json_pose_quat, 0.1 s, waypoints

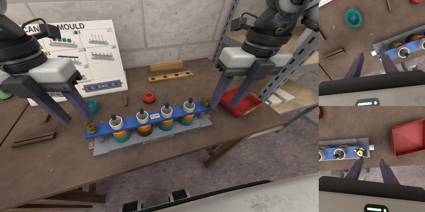R 351 -265 908, 1 0 -100, -13 -99 -1, 54. L 377 178 909, -1 0 -100, -15 -99 1, 55. Base. Camera 147 -15 1171, 66 -13 -74, -19 -98 0
{"right": {"position": [0.351, -0.265, 0.908], "rotation": [0.002, -0.998, 0.067, -0.005], "gripper": 0.054}, "left": {"position": [0.377, 0.178, 0.909], "rotation": [0.002, 0.997, -0.073, -0.003], "gripper": 0.055}, "base": [0.000, 0.000, 0.000]}

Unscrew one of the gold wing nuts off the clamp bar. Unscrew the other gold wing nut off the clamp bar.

{"right": {"position": [0.389, -0.282, 0.908], "rotation": [0.000, -0.996, 0.087, -0.004]}, "left": {"position": [0.339, 0.196, 0.909], "rotation": [-0.002, 0.996, -0.094, -0.001], "gripper": 0.054}}
